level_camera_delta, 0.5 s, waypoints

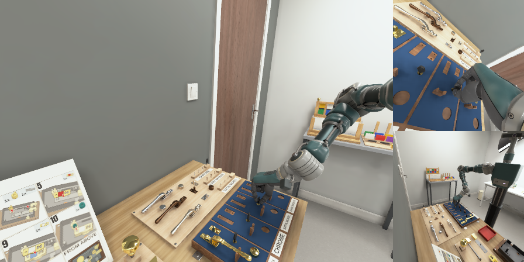R 240 443 557, -2 100 8, -74 -7 67, 0, tips 15 38 124, 17 56 126, 7 45 62, -10 43 56, -22 42 50. Base. Camera 484, 0 30 95, 100 -1 0

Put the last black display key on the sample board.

R500500500500500500505t500495500i499505500m500499505r500498506l500499504
